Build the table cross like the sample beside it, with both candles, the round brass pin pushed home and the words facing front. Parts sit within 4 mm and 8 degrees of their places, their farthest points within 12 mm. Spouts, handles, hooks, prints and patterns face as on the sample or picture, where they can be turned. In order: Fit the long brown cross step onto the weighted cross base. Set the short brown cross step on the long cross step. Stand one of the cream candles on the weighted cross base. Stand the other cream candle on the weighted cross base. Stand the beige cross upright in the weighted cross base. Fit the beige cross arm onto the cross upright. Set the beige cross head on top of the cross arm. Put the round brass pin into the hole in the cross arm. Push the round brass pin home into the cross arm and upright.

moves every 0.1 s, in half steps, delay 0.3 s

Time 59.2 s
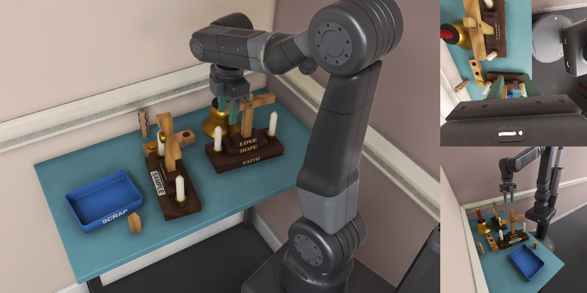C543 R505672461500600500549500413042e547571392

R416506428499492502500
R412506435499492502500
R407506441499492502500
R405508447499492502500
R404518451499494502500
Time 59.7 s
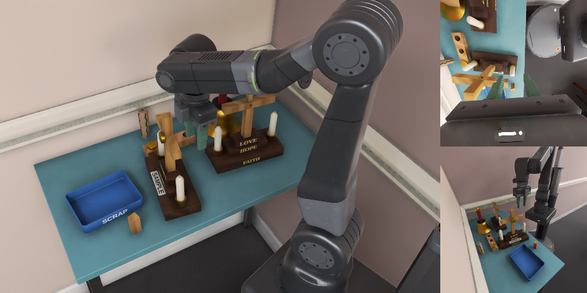C543 R488673442500600500555500416042e547571387

R406534455499494502500
R416554461499492502500
R429572468499492502500
R447588474500492500500
R461598482500492500500
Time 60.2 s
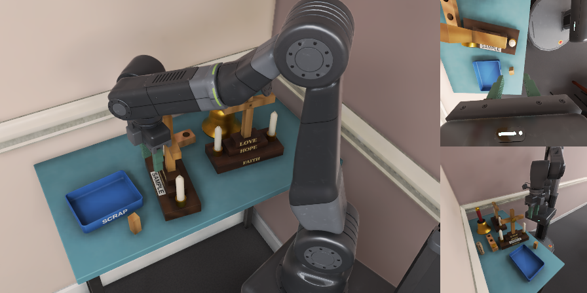C543 R461679427500600500561500421042e533573388

R474604488500492503500
R485604493500492503500
R494588495499494502500
R498568499500496500500
R501542498
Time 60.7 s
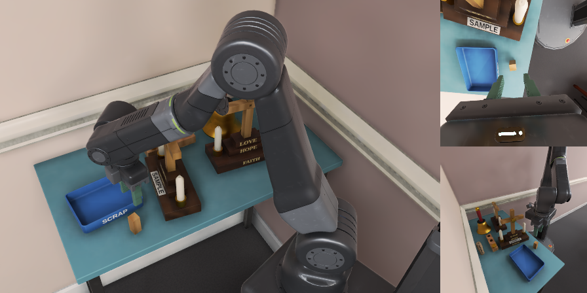C543 R449704421500600500566500425042e511581391

R503524500
hold
R502502501
hold
hold
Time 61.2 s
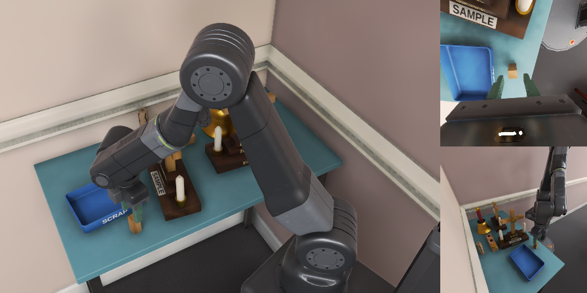C543 R448718421501600500568500427042e499587393

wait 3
R504498501
hold
hold
R503498500500498500500
hold
R502502501
R502514501
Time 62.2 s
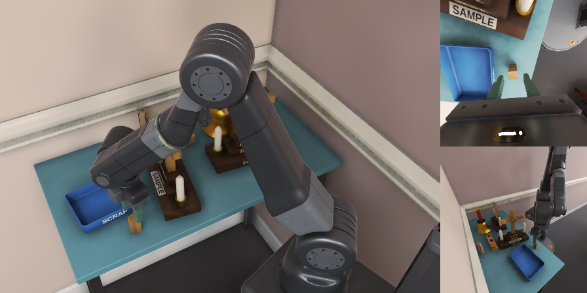C543 R448718421500600500568500427042e499587393

R502526501
R503536500500498500500
R503536500
R503528500
R503518500
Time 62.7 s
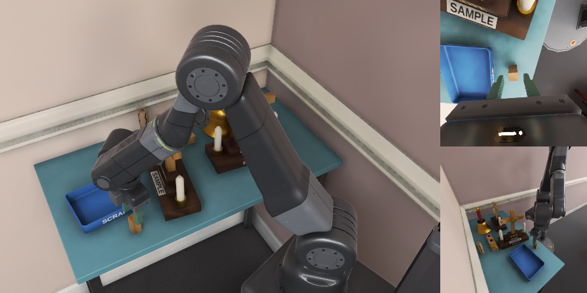C543 R448721421500600500569500428042e497589394

hold
hold
R502498501499500502469
hold
hold
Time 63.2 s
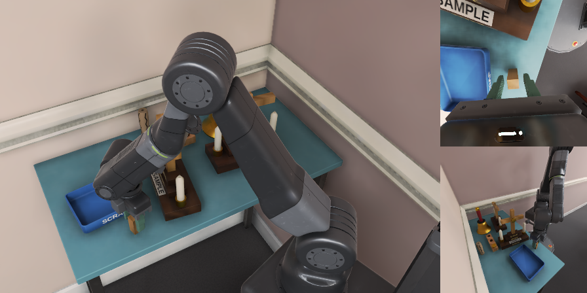C543 R448728421501600500570500428042e492592395

hold
hold
hold
hold
hold
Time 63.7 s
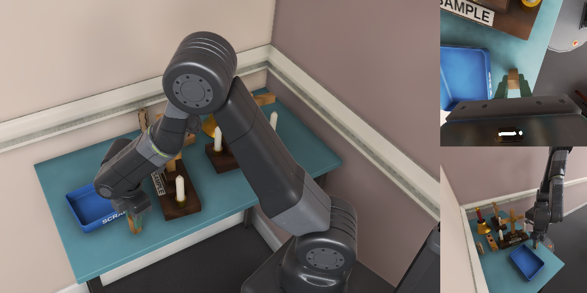C543 R448727422500600500570500428021e493592395

R503482500
R506460499500502500500
R519430502500504500500
R535412504500506500500
R557408508500508500500
R574416512500510500500
R590430514501510498500
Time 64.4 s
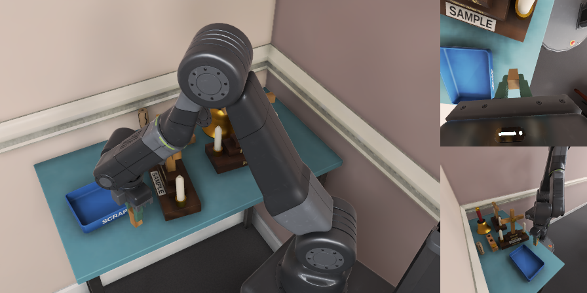C543 R451717422500600500568500427021e499587394

R599442516501508498500
R602450515500508500500
R605456518500508500500
R606458523501508498500
R604458529501508498500
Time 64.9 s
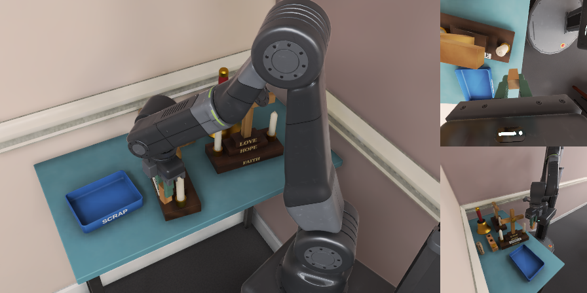C543 R472698425500600500562500422021e525575390

R598458540500508497500
R591456549498508499500
R582456563501508498500
R573454576501508498500
R559456588501508498500
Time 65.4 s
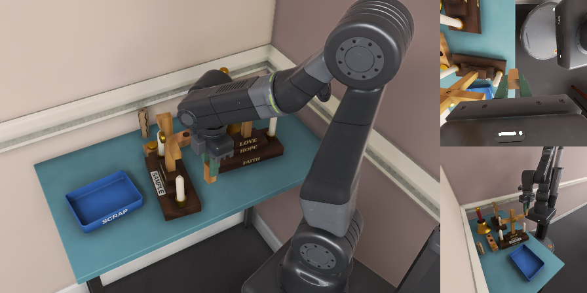C543 R499687433500600500556500417021e550570384

R545456595501508498500
R535458602501508498500
R527460606501510498500
R520462609501508498500
R517464609501508498500
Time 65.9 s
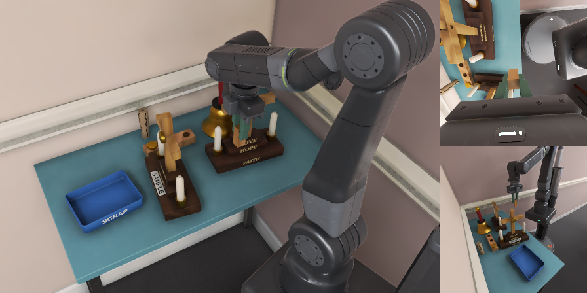C543 R515675454499600500550500413021e554570383

R517466609500508500500
R518472605500508500500
R516486588501508498500
R512500567
R506508535
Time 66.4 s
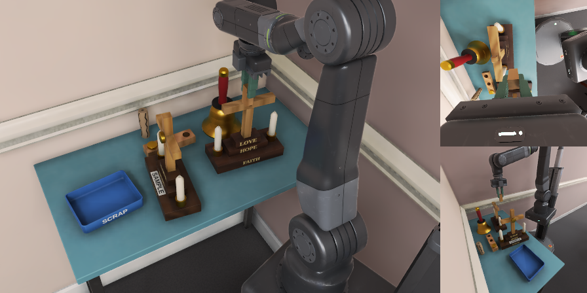C543 R521665483499600499543500410021e546572399

R503512510502502501500
hold
R500502497
hold
hold
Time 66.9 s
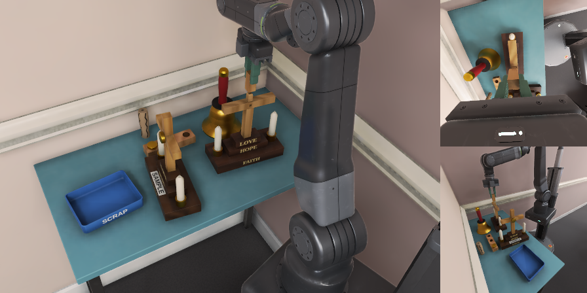C543 R523666495500600500539500408021e543575411

hold
hold
R498498496
hold
R498500496
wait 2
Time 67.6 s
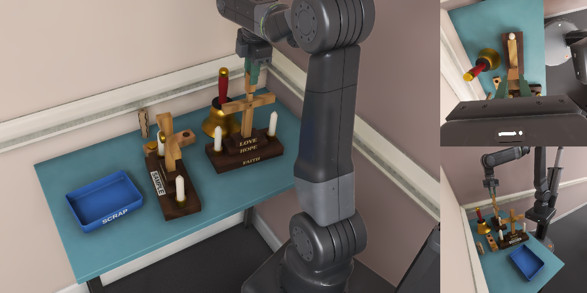C543 R522666495500600500539500408021e543575411

hold
R502504497
R504510495
R501514496
R500516497
R500522497
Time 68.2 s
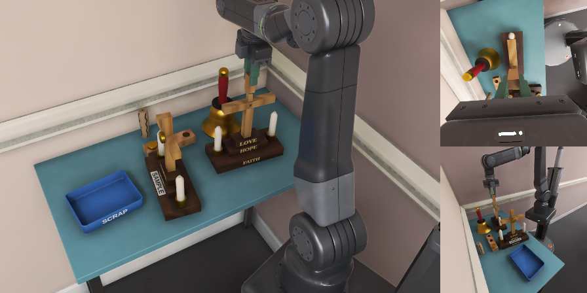C543 R522667495500600500539500408021e543575410

R501528498
R500532497
R500534497
R500532497
R500530497
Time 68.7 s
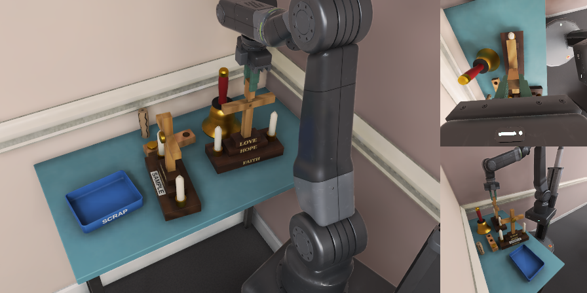C543 R523672494500600500539501408021e542575412

hold
hold
hold
R500524497
R500516497
R501508498
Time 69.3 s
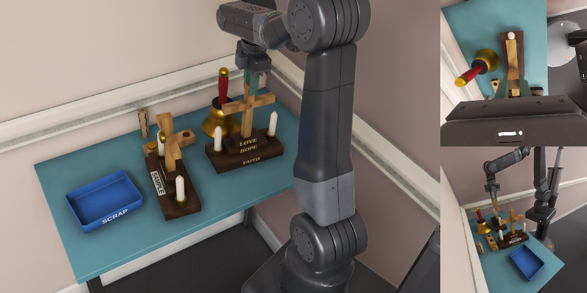C543 R523674494500600501539501408021e542576413

R500502500498500499515
hold
R500500497
hold
hold
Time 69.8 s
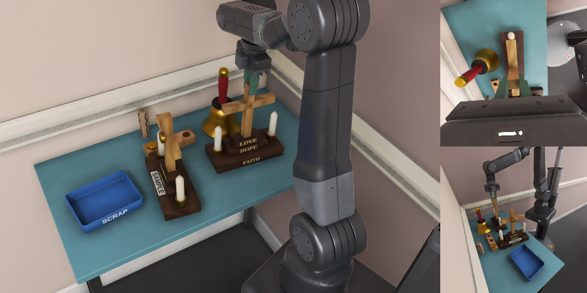C543 R522674494500600500539500408021e542576413

hold
R501496498
R501484498
R498468499
R490446503
R477438507500500500513
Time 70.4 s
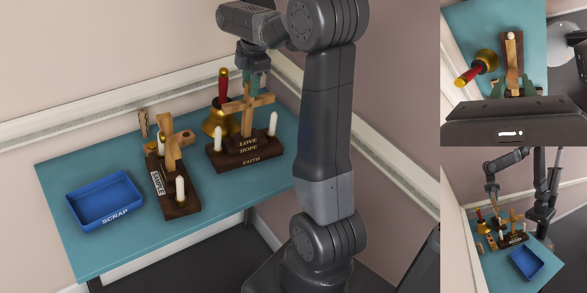C543 R523674494500600500539500408036e542576413

R450468522
R426510534500502497500
R412542539499504494500
R414554537501504496500
R418560531502506497500
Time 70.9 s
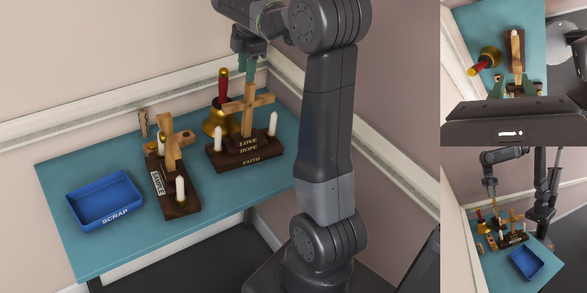C543 R517663497500600500539500408036e541576412

R420562522504506495500
R417564512502506494500
R418562502502508494500
R418562492502508494500
R419562481503508492500
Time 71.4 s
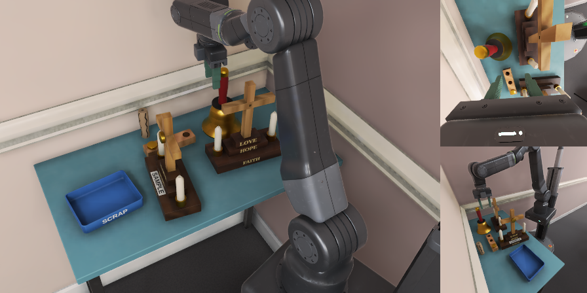C543 R495678506505600501535499406049e526585426

R421562472505508491500
R421562465505510491500
R425564463502510491500
R431566462502510491500
R438572465505510491500
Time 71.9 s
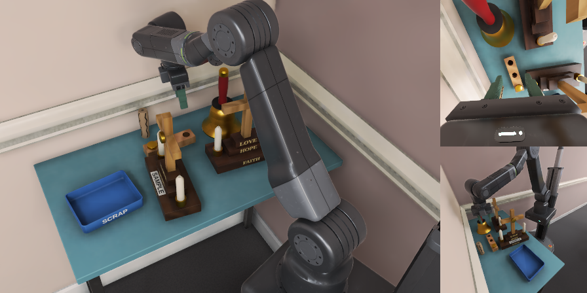C543 R473695504513599502528498404049e509595432

R448578470506512489500
R466570479505510491500
R486556489502506494500
R498534496501504498500
R501520498
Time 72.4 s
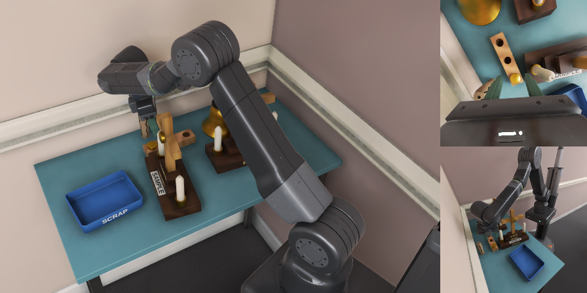C543 R456711495521598503519499402049e492608432

hold
R501500498
hold
hold
hold
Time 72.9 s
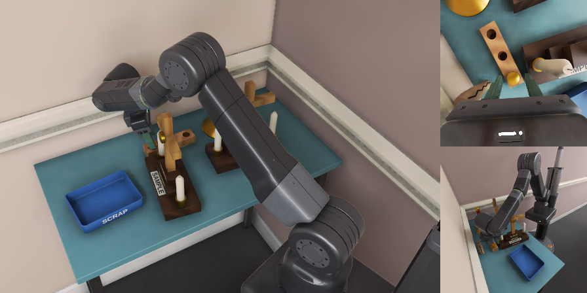C543 R453723493525597504514500401049e487613433

hold
R503498500
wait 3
R502510501
R502520501
R502524501
R501518498
R501510498
hold
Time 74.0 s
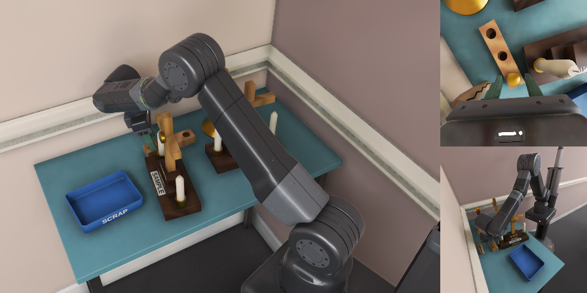C543 R453725494525597504515500401049e487615434

hold
R501498498501500498471
hold
R501498498500500500500
hold
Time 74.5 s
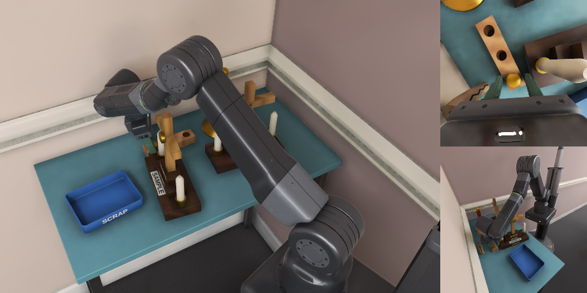C543 R453727494525597504515500401049e486616435

hold
hold
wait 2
R503482500
R503466500
R500450500498500509500
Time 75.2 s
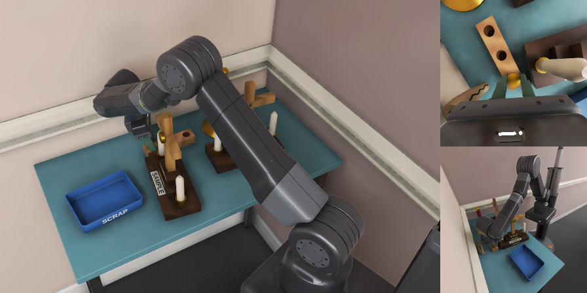C543 R453727494526597504515500401028e486616435

R498446499498500519500
R502442501496500528500
R505444504496500535500
R510444510498502539500
R515444514501504538500
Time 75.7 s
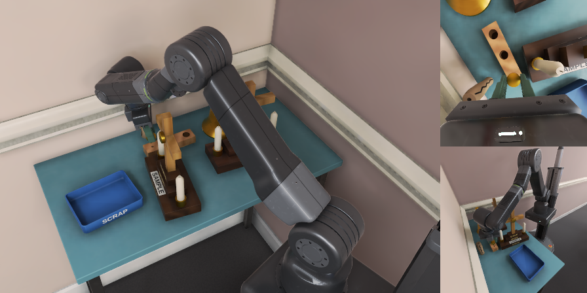C543 R453717494517598503515500401028e490610433

R521446516502506537500
R525448517502506537500
R531448522505508536500
R536448525508512536500
R539450528509514535500
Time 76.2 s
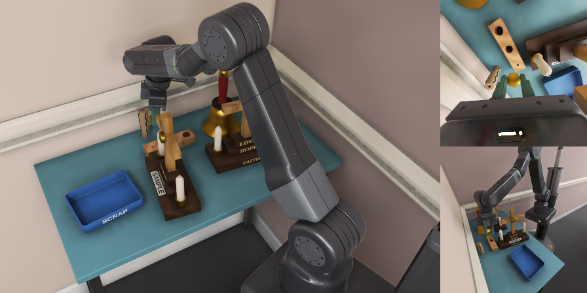C543 R456703497483599503511505401028e506596430

R544452529510514533500
R548454532511516531500
R552454535512518530500
R556452533514520528500
R560450531514522528500
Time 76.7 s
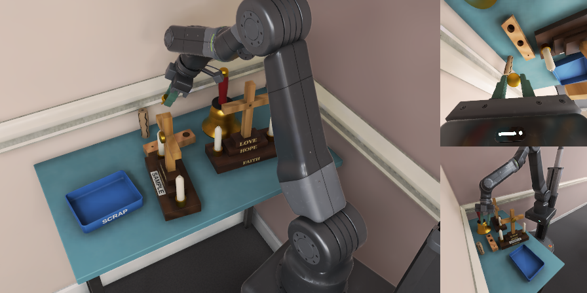C543 R466690505454588514497514401028e523586427

R565448527515522527500
R569446522516522525500
R573440510516524525500
R575436497516524525500
R576432483516524525500
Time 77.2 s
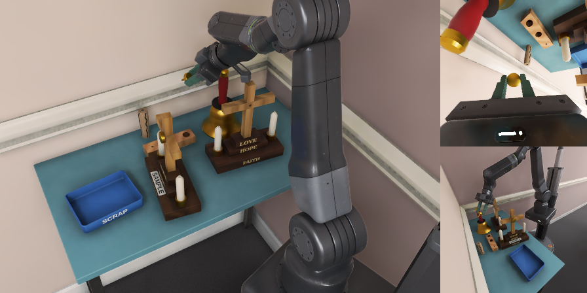C543 R482677513438570534473522406028e537580421

R576430470516524525500
R573432455516522525500
R568434441516520525500
R562438432516518525500
R560446425516518525500
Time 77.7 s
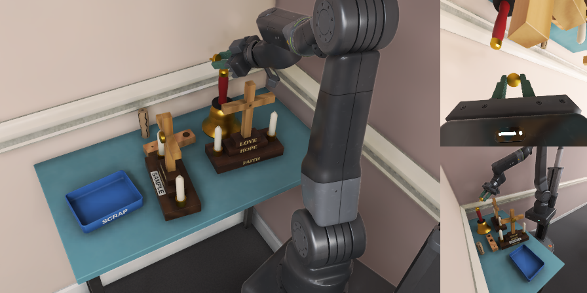C543 R502660510434548558448526419028e550573406

R560470422513522525500
R560498422508524526500
R549538437498522526500
R537572455489522527500
R524592475485520526500
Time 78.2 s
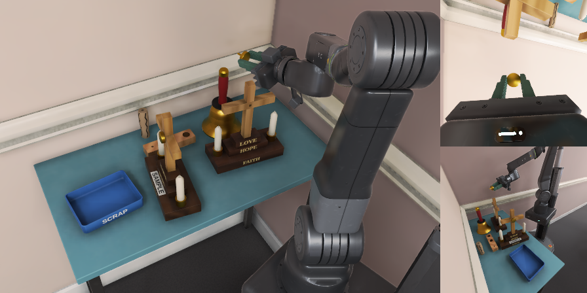C543 R519648491439524575428522434028e556570379

R516598489482520527500
R508604499479520524500
R504604501480520520500
R502588501485518513500
R500566503488514509500
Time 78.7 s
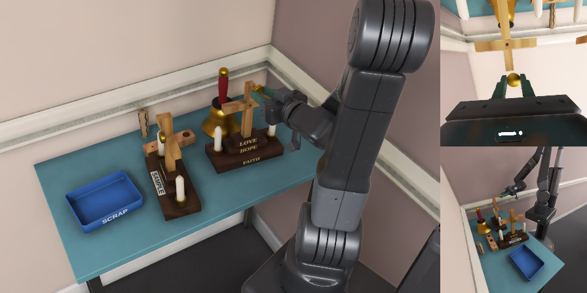C543 R527668482450520584414496449028e558570390

R498536506
R495512509497502500500
hold
R497498500
hold
